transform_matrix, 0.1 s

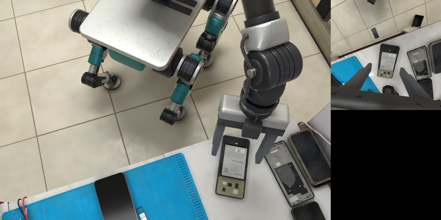R 521 493 67, 27 8 -96, -28 96 0, 88. Camera 780 444 814, -34 -18 -92, -45 89 0
matrix: -0.923 -0.276 0.270 0.521 -0.264 0.961 0.079 0.493 -0.281 0.001 -0.960 0.067; gripper: 0.088

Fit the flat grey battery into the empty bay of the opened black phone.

matrix: -0.923 -0.275 0.269 0.503 -0.264 0.961 0.078 0.475 -0.281 0.001 -0.960 0.104; gripper: 0.099
